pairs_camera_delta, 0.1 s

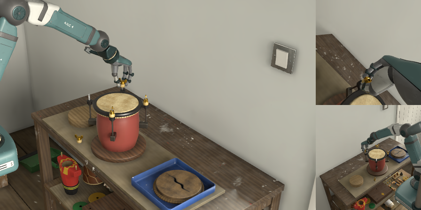R -142 -88 1826, -1 88 47, 73 -31 61, 13, tips 15 31 124, 24 57 125, 6 60 126. Base. Camera 1029, 2 -88 -47

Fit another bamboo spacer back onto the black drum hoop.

position x=+0 y=+4 z=+2 grip=-13 thumb thumb_x=+0 thumb_y=+7 thumb_z=-2 index index_x=-1 index_y=-3 index_z=-1 middle middle_x=-1 middle_y=-5 middle_z=-2 | base forward=+0 left=+0 turn_left=+0.0
